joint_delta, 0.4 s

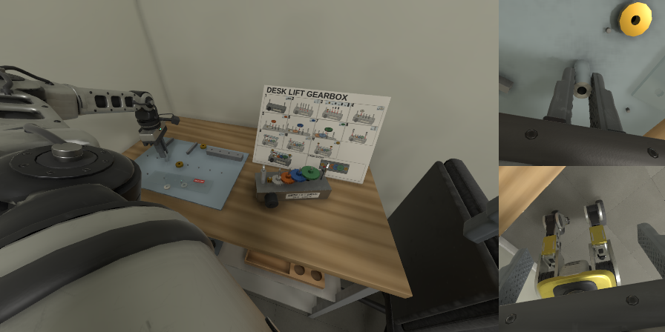R joints 110 34 -71 118 -60 107 -88, 300 -100 324, 0 0 -100, 0 -100 0, 110. L joints 66 103 -91 73 -77 68 -75, 227 676 50, 0 0 -100, -67 -74 0, 16. Torso joints 439. Base. Head 45 43. Camera 99 59 468, 52 52 -68, 71 -71 0

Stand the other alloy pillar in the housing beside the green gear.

R500500500500500500500500 L503512530512488530507484 B500500500 E499500
